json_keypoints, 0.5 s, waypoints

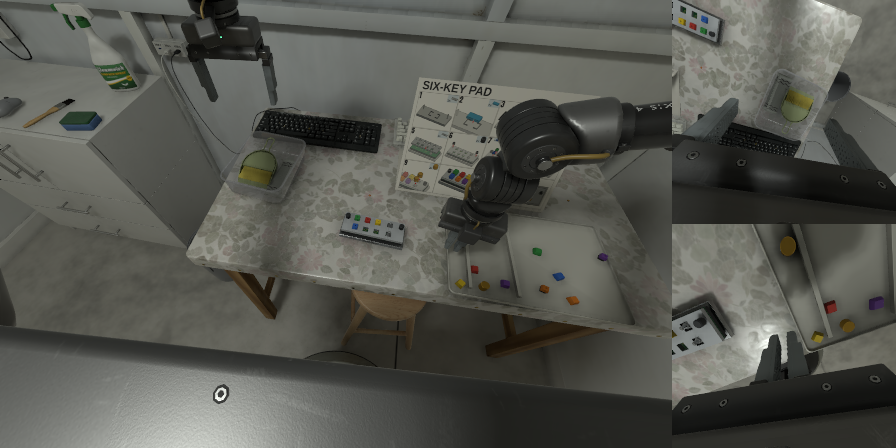R 436 -230 88, 0 0 -100, -29 -96 0, 9. L 588 235 325, 0 0 -100, 0 100 0, 110. Base. Camera 121 7 601, 56 5 -83, 10 -100 0
{"right": {"points": [435.4, -230.3, 208.4, 439.8, -215.9, 88.5, 431.3, -244.1, 88.4]}, "left": {"points": [588.1, 235.0, 445.0, 588.0, 299.9, 325.0, 588.0, 169.9, 325.1]}, "base": [0.0, 0.0, 0.000]}

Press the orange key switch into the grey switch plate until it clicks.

{"right": {"points": [388.1, -416.5, 206.2, 393.6, -402.3, 86.3, 382.0, -429.7, 86.2]}, "left": {"points": [587.8, 234.7, 445.1, 587.8, 299.7, 325.1, 587.8, 169.7, 325.1]}}
